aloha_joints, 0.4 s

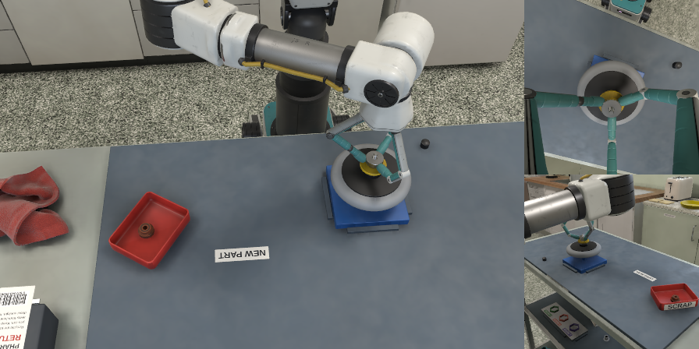R joints 105 18 -92 78 -81 92 163, 568 37 105, 0 0 -100, 21 98 0, 26, tips 0 -19 167, 17 9 167, -17 10 166. Torso joints 278. Camera 1156 -205 928, -58 4 -81, 9 100 -2
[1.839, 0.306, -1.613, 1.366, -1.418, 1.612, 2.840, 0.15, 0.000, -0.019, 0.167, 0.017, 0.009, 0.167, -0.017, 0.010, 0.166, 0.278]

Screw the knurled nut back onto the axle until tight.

[1.841, 0.303, -1.615, 1.360, -1.413, 1.613, 2.919, 0.06, 0.000, -0.011, 0.163, 0.006, 0.003, 0.162, -0.007, 0.003, 0.161, 0.278]
